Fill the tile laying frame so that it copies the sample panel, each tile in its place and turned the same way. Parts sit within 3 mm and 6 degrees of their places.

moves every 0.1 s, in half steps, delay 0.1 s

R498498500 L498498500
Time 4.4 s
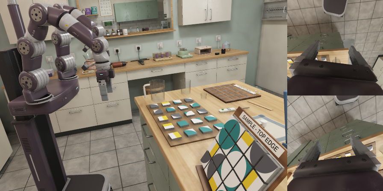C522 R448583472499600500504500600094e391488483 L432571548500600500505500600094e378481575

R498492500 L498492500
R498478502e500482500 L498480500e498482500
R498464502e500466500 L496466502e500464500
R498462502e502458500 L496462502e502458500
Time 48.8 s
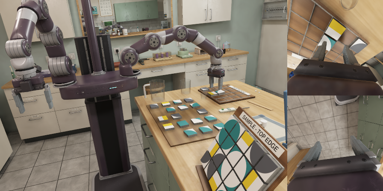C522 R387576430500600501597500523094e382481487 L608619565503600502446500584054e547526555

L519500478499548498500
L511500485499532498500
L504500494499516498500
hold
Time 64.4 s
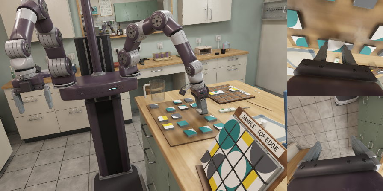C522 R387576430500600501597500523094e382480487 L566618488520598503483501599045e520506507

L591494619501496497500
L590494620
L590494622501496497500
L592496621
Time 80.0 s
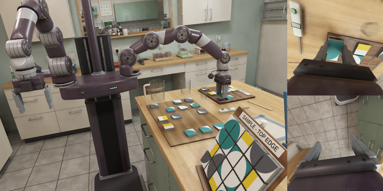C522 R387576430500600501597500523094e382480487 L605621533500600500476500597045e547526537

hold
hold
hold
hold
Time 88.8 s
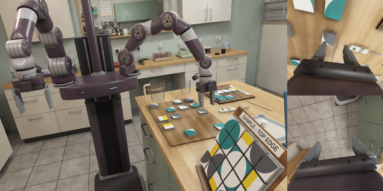C522 R387576430500600501597500523094e382480487 L573618498503600491597499526054e530507519

L416498372489500500500
L418500373489500500500
L418502373491498499500
L424508382491498499500
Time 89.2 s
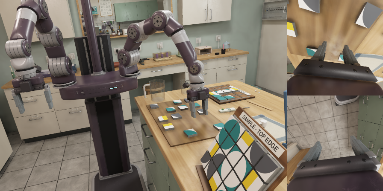C522 R387576430500600501597500523094e382480487 L554618468505599485596499527054e520506505

L432512396491500499500
L448512422
L466512447496500500500
L483508472496500500500
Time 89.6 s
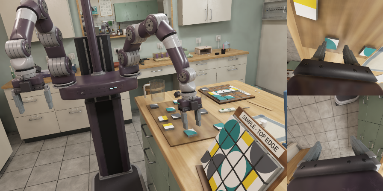C522 R387576430500600501597500523094e382480487 L542620450506598482596499528054e512509493

L494504490
hold
hold
hold
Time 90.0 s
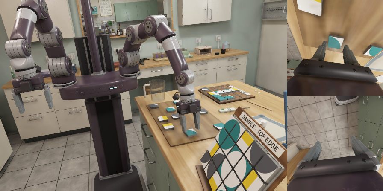C522 R387576430500600501597500523094e382480487 L540622446506598480596500528054e511510491

L497512503
L497526503
L497522503
L498508501500500500484
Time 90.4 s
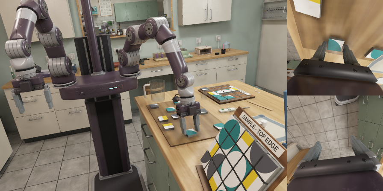C522 R387576430500600501597500523094e382480487 L540625446506598480596500528054e512512490

L498500501
hold
hold
L499496503
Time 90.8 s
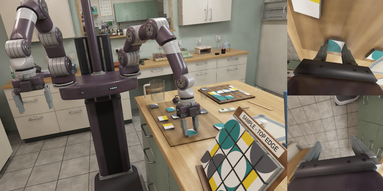C522 R387576430500600501597500523094e382480487 L540626446506598480596500528045e512513490

L499486503
L502474506500498500504
L512466519500494500500
L525468537500488500500
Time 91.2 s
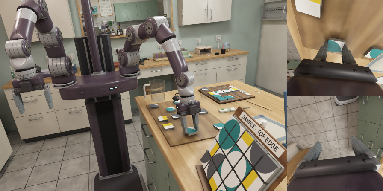C522 R387576430500600501597500523094e382480487 L540623447506598480596500529045e511512491

L548474567500478500500
L567480596500470500500
L579486615500464500500
L585492624502460499500
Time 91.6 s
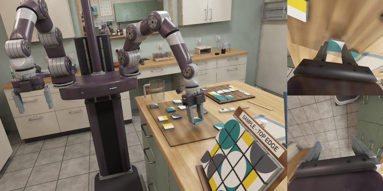C522 R387576430500600501597500523094e382480487 L552618462509598481589501545045e515506499

L584496626502458499500
L582498627502458499500
L581498630502458499500
L579498632502458499500
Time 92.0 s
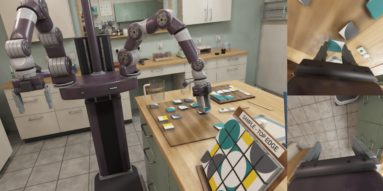C522 R387576430500600501597500523094e382480487 L569617488514598484572501569045e524505513

L578498633501458497500
L575498632501458497500
L571498633504460499500
L570500636504460499500
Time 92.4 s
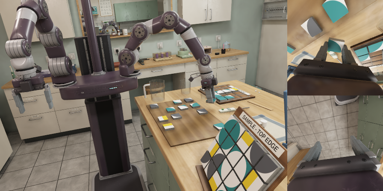C522 R387576430500600501597500523094e382480487 L585617515518598489549501587045e532506528

L568500637502458499500
L566498637502458499500
L563498639502458499500
L561498639502460499500
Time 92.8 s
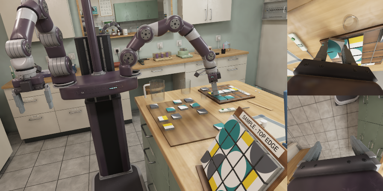C522 R387576430500600501597500523094e382480487 L600617543519598495522501598045e538512543

L560500642501460497500
L557502641503460497500
L553504630502460499500
L547506615502466499500
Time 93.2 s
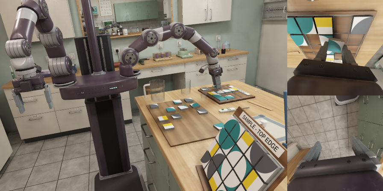C522 R387576430500600501597500523094e382480487 L612618572520598501493501600045e543522557

L533508586503474497500
L521508558503484497500
L509504529502492499500
L504502509
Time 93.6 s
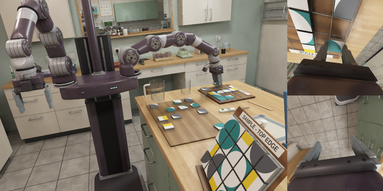C522 R387575430500600501597500523094e382480487 L618619587520598504478500597045e546535565

L501500502
hold
hold
hold
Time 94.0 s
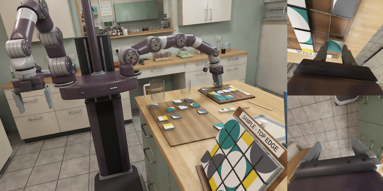C522 R387576430500600501597500523094e382480487 L619620588520598505476500597045e547537566

hold
hold
L497498499
hold
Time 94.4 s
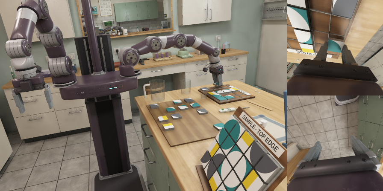C522 R387576430500600501597500523094e382480487 L619620588520598505476500597045e547537566

hold
hold
L497512499
L497524499
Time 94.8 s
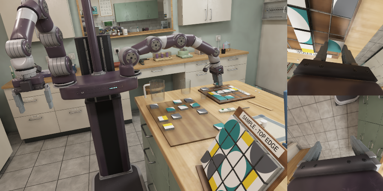C522 R387576430500600501597500523094e382480487 L619620588520598505476500597045e547537566

L498522501
L498510501499498498510
L498502501499498498509
hold
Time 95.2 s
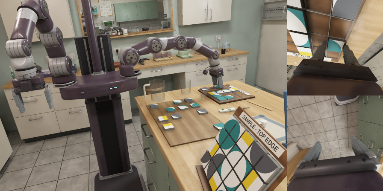C522 R387575430500600501597500523094e382480487 L619624588520598505476500597055e547540566

hold
L497496499
L497484499
L496472495
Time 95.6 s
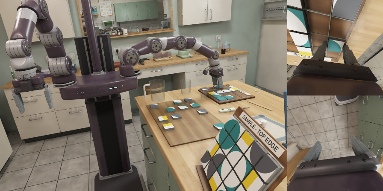C522 R387576430500600501597500523094e382480487 L619624588520598505476500597054e547540566

L491468476
L483472446501502497500
L469480403503502497500
L454486366502502495500
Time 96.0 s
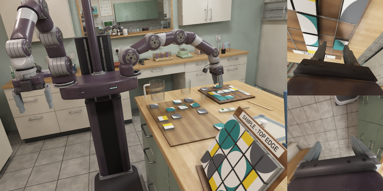C522 R387575430500600501597500523094e382480487 L617619581522597505476500597054e546532563

L441490343500502494500
L429492341500502494500
L419494351502502493500
L408496364502504493500
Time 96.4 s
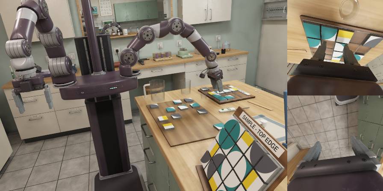C522 R387576430500600501597500523094e382480487 L604617549527596507477500597054e540515546

L394498382500504496500
L381498398500502496500
L366498415500502494500
L350498430500502494500
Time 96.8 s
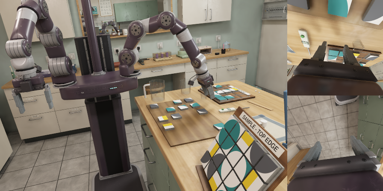C522 R387576430500600501597500523094e382480487 L582617525532594508479499598054e527506531

L338502447500502494500
L333506462500502496500e374494497
L347510476500502496500e412486494
Re500502500 L368514485501502497500e451476478
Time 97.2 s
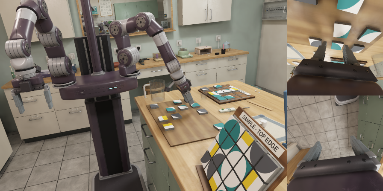C522 R387576430500600501597500523094e382480487 L553617515537592507481500598054e499505528

L395516489501502497500e474484472
Re500502500 L422516492e485492472
L452512497e492500479
L478508500e499504487
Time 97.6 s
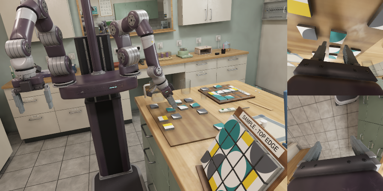C522 R387576430500600501597500523094e382480487 L529620512540591508482500598054e491502523

L494502500e502502495
L500500500e503502497
L501500502e501502497
Le502502499
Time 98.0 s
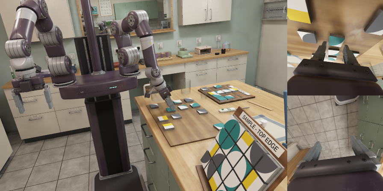C522 R387576430500600501597500523094e382480487 L527621512540591508482500598054e491502522

hold
hold
L501500502
L500512500
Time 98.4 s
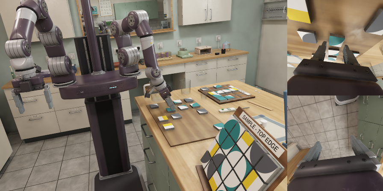C522 R387576430500600501597500523094e382480487 L527621512540591507482500598054e491502522

L498524501e507522491
L498520501499500498500e508518488
L500508500499500498484e508506493
L500500500e503500497
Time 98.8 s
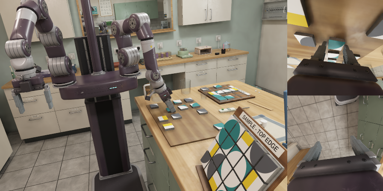C522 R387576430500600501597500523094e382480487 L527625511540591507482500598052e492506520

Le502500499
hold
hold
L501488502500500500504
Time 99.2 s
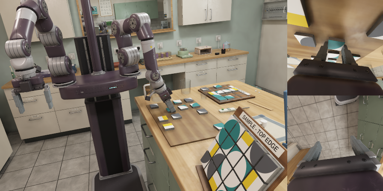C522 R387576430500600501597500523094e382480487 L527625511540591507482500598045e493506519

L505474502
L525468503
L551470504
L597476507500498500500
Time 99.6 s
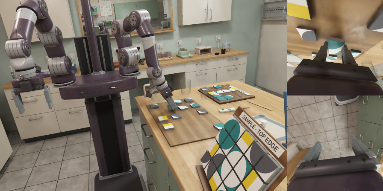C522 R387576430500600501597500523094e382480487 L531620512540591507482500598045e493502521

L638482513
L660488519
Re500502500 L665490528499498498500e612508508
L663492537
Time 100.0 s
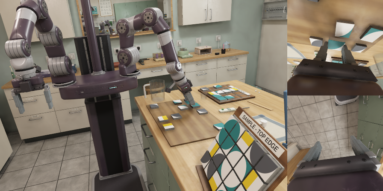C522 R387576430500600501597500523094e382480487 L559617515539592508481500598045e509501522

L654494547501498497500
L639496560501498497500
L626496569
L613494581499498496500
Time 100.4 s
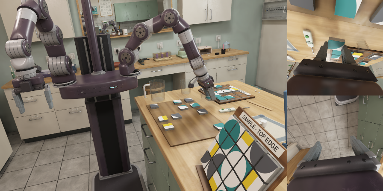C522 R387576430500600501597500523094e382480487 L590617525538592508480500598045e532504527

L604492590500496496500
L600492607
L593494623
L584496639499498498500
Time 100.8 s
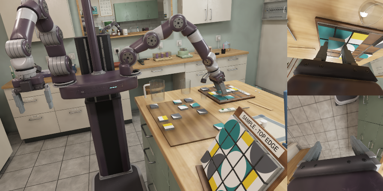C522 R387576430500600501597500523094e382480487 L611617546539592509478500597045e542511539

L576498651
L565500651
L553504642501498497500
L541506615
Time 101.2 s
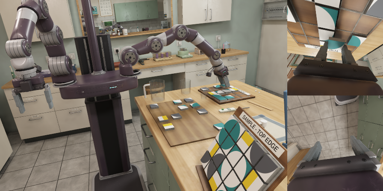C522 R387575430500600501597500523094e382480487 L627617576539592509477500597045e547525556

L527506582
L516504545
L505502519
hold
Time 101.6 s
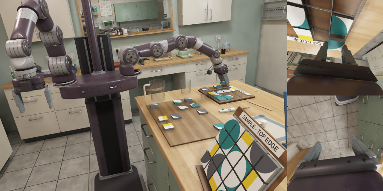C522 R387575430500600501597500523094e382480487 L632619591540591510476500597045e548540566

hold
hold
L497514499
L497526499
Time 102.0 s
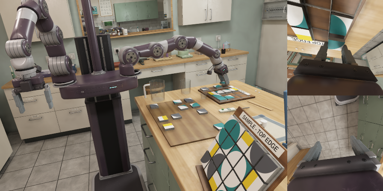C522 R387576430500600501597500523094e382480487 L632619592540591510476500597045e548541566

L497524499
L497510499500500500510
L497502499500500500509
hold
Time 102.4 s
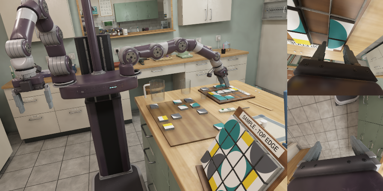C522 R387576430500600501597500523094e382480487 L632624591539591510476500597055e548544566

L498498501
L496494501
L496482500
L496470495
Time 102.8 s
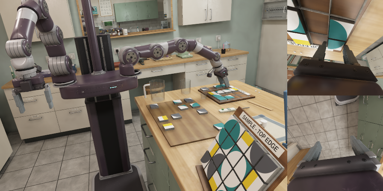C522 R387576430500600501597500523094e382480487 L632624592539591510476500597054e548545566

L492468479500506500500
L481472458500514500500
L468480422500526500500
L455486389498534501500
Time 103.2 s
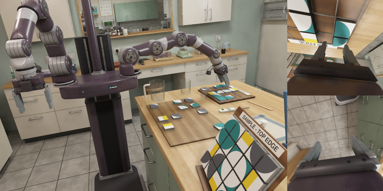C522 R387575430500600501597500523094e382480487 L630618586541591507483500598054e548535565

L447492368498540501500
L441494360500544500500
L440496358501546502500
L442498355499546503500
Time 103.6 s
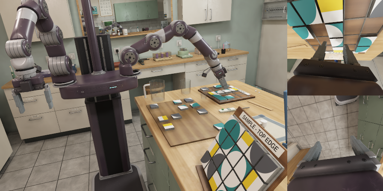C522 R387576430500600501597500523094e382480487 L619617558542591496512499599054e545519555

L442500355498548501500
L442498355498548501500
L440498358499546503500
L440498358499546503500
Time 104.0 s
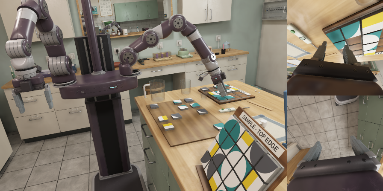C522 R387576430500600501597500523094e382480487 L608617528537591483544499590054e542511541

L440498356498546501500
L440498356496546501500
L440498356496548501500
L442498357498548501500
